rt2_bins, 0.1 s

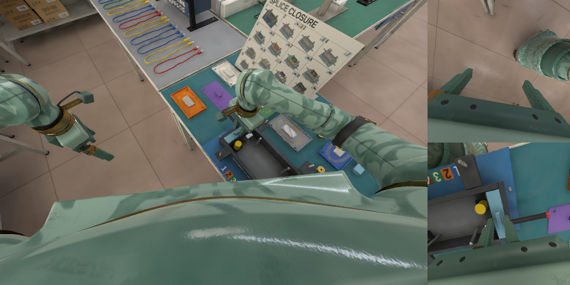R 371 -129 91, 1 1 -100, 86 50 1, 22. L 334 335 145, 0 -1 -100, -76 -65 1, 110. Base. Camera 122 -6 558, 40 -4 -92, -10 -99 0

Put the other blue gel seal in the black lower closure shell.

0 128 128 136 128 128 128 175 128 128 128 128 128 128 0 128 128 128
